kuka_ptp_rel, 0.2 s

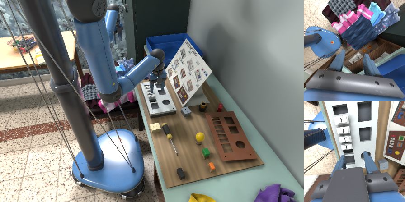R joints -35 -3 105 0 -102 -59, 356 -23 924, 0 0 -100, 100 6 0, 54. L joints 69 -3 116 0 -113 -119, 199 520 982, 0 0 -100, 77 63 0, 55. Torso joints 816. Base. Camera 111 -872 1681, 18 70 -69, 97 -24 0

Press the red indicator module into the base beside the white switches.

R: PTP_REL {A1 6.14, A2 3.58, A3 -0.14, A4 0.36, A5 -3.71, A6 -10.98}
R: GRIP(49.6)
L: PTP_REL {A1 0.11, A2 -0.06, A3 0.10, A4 0.04, A5 -0.02, A6 -0.10}
